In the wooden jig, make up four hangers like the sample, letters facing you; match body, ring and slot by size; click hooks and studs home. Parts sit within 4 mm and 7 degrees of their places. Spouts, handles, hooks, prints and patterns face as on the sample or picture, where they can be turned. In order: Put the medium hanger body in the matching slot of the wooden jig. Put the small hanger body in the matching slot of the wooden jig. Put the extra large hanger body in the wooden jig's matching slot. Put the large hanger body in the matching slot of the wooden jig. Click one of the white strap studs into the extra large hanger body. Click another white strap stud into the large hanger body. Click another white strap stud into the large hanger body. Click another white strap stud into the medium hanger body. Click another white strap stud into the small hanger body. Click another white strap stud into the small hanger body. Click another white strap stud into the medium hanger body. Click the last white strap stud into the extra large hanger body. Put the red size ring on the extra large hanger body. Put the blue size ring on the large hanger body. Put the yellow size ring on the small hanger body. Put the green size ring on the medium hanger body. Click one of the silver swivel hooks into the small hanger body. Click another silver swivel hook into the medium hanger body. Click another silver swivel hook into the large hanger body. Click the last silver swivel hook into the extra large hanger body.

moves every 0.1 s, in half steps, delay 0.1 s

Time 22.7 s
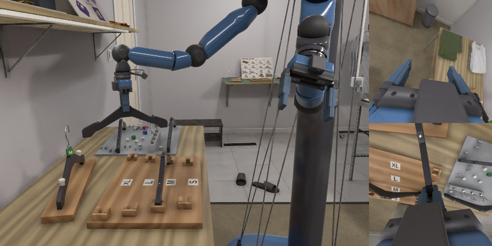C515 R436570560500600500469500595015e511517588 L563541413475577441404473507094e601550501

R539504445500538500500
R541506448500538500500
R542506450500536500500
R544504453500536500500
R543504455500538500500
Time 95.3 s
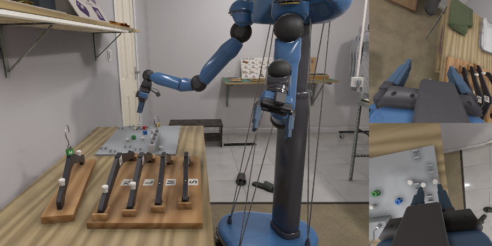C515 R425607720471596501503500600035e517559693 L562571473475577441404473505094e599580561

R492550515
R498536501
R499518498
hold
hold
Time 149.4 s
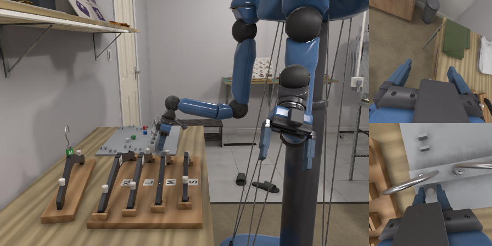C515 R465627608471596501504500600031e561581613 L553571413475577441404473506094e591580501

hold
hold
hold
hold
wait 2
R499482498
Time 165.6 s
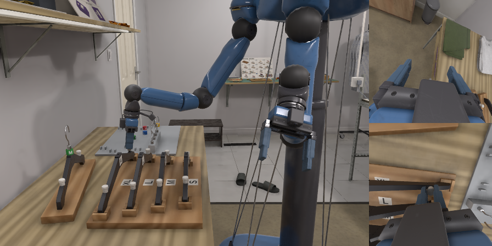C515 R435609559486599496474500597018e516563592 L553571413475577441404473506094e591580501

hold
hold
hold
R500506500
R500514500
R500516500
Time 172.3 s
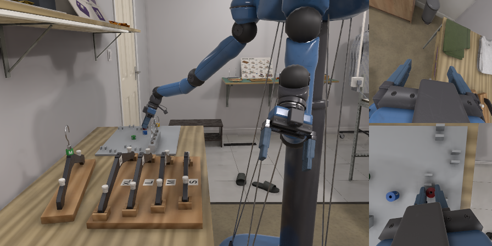C515 R432627706457590492480500598023e513547661 L553571413475577441404473506094e591580501

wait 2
R500482498
R500462492500498500500
R501450469500496500500
R501444443500496500500
R501448418500494500500
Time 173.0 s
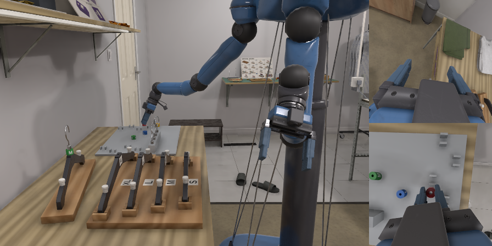C515 R432618701458590491479500598023e517553656 L553571413475577441404473506094e591580501

R500452403500492500500
R500460395499492498500
R500464395499490498500
R498468393498490500500
R499470391498490500500
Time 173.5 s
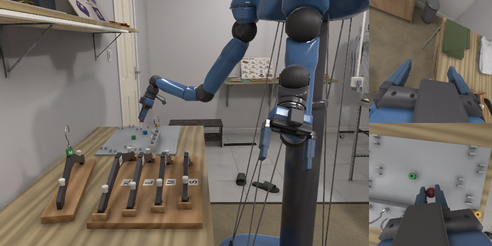C515 R432606671459591488471500596023e524566638 L553571413475577441404473506094e591580501

R501472391500490500500
R500474393500492500500
R499476391498492500500
R499476391498490500500
R501476391500490500500
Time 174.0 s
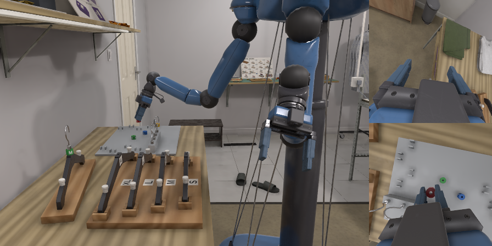C515 R432599644460591485464500593023e527570629 L553571413475577441404473506094e591580501

R500478393500490500500
R500478393498492500500
R501480391498492500500
R501480391500490500500
R501480391500490500500
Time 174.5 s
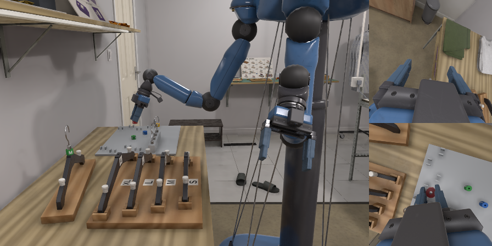C515 R433593614462591482456500590023e528572619 L553571413475577441404473506094e591580501

R499480391498490500500
R499482391498490500500
R501482391500492500500
R501482391500492500500
R500482393498490500500
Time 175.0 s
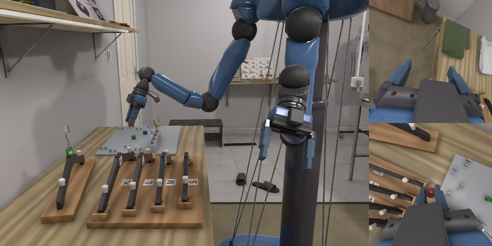C515 R433588584464591479449499586023e525571608 L553571413475577441404473506094e591580501

R501482391498490500500
R501484391500492502500
R501486391500492502500
R501488391498490500500
R501488391498490500500
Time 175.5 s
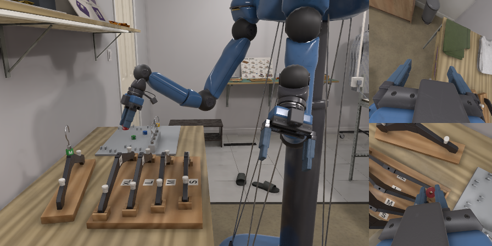C515 R433584554466591475441500581023e520566596 L553571413475577441404473506094e591580501

R501490391500490502500
R501494391500490502500
R500498393498492501500
R501506400498492501500
R502518420500494500500
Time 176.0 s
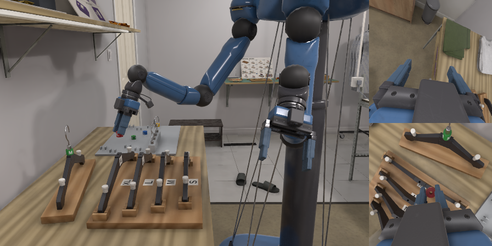C515 R433583521468590472434500575023e515557579 L553571413475577441404473506094e591580501

R501528443500494500500
R501532471
R499530494
R500518502
hold
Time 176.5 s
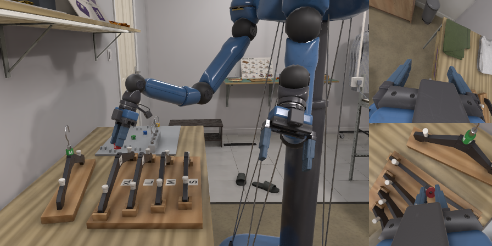C515 R433591513469590471432500573023e515555576 L553571413475577441404473506094e591580501

hold
hold
R500508500
R500518500
R502522500
R502520500
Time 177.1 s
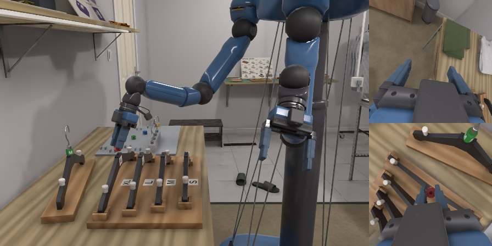C515 R433593513468590471432500573023e515555576 L553571413475577441404473506094e591580501

R500514500
R500510500500500500510
hold
hold
hold
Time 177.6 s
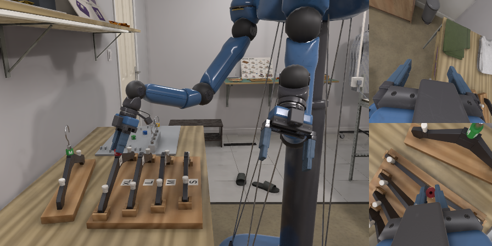C515 R433596513468590471432500573028e515556577 L553571413475577441404473506094e591580501

hold
hold
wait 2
R501482504
R500466510
R500462533500502498500
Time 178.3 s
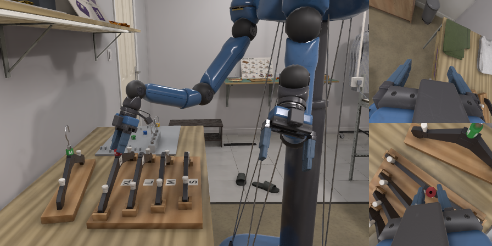C515 R433595513468590471432500573033e515556577 L553571413475577441404473506094e591580501

R502466560501504496500
R503476583503504495500
R501484599504504493500
R502492607504506491500
R503498610504506491500
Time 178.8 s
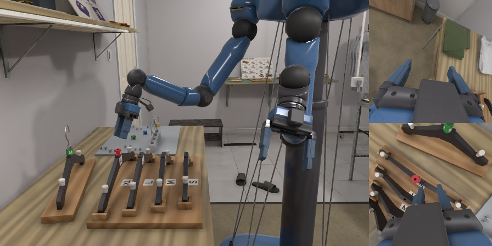C515 R434587534472592474435501576033e516561587 L553571413475577441404473506094e591580501

R504502608504506493500
R503504610504506493500
R503506610506506491500
R503506610506506491500
R504508608504506493500
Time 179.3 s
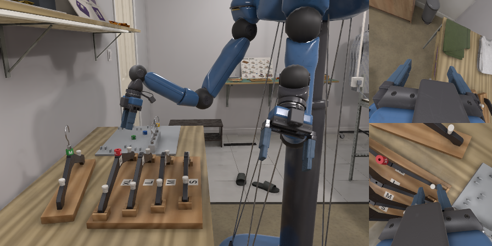C515 R434587561477595478439503579033e517565597 L553571413475577441404473506094e591580501

R502510607504506493500
R502510607506506493500
R503510610506506491507
R504512608506506491500
R504512608506506493500
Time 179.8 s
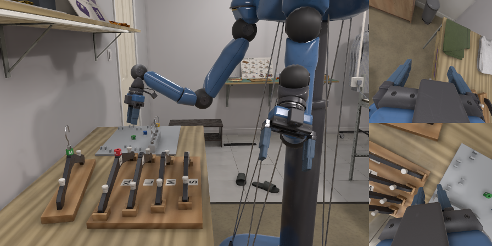C515 R435590591483597483444504583033e518566609 L553571413475577441404473506094e591580501

R504512608506506493500
R504512608506508493500
R504514608506508493500
R504516608506506493500
R502516607506506493500
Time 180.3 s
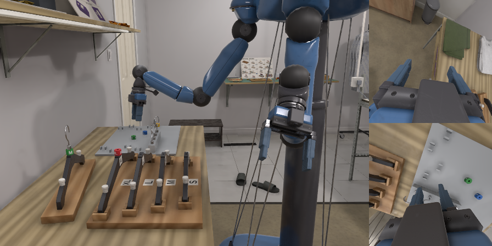C515 R436594621489599489449504586040e516566619 L553571413475577441404473506094e591580501

R502516607506506493500
R504520606508506494500
R504522606507506496500
R504524606505506495500
R502528605506506493500
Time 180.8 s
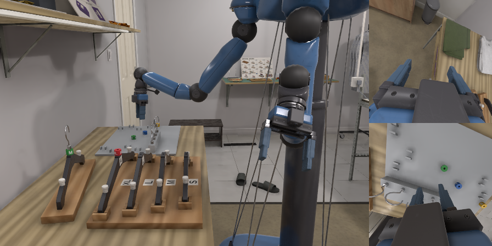C515 R437599651494600494454502589040e514562631 L553571413475577441404473506094e591580501

R503536599506506493500
R503542591507506496500
R502548570505504497500
R499550547504502499500
R501544523
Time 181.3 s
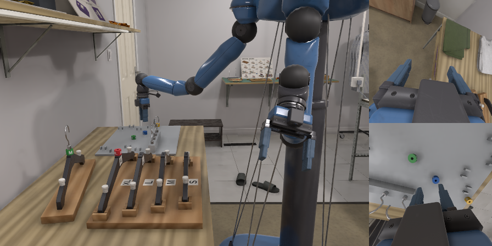C515 R437610677500600499459501591040e509555642 L553571413475577441404473506094e591580501

R499532506
R500518500
R500504500500500500500
hold
hold
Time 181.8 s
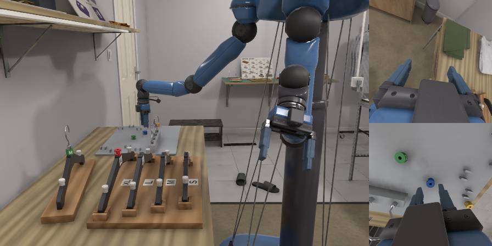C515 R437618680500600500459500591040e509554643 L553571413475577441404473506094e591580501

R498516500
R498532500
R498534500
R498530500
R500526500
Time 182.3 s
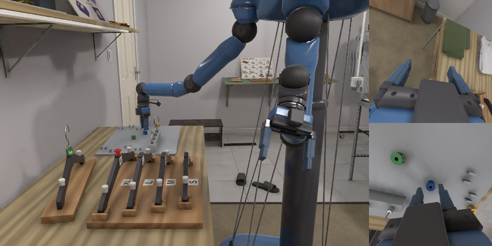C515 R437623680500600500459500591040e508552644 L553571413475577441404473506094e591580501

R500522500
R502514500
hold
hold
R500498500500500500460
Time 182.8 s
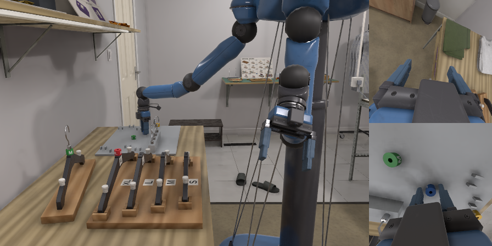C515 R437628680500600500459500591040e507551644 L553571413475577441404473506094e591580501

hold
hold
hold
hold
hold
hold
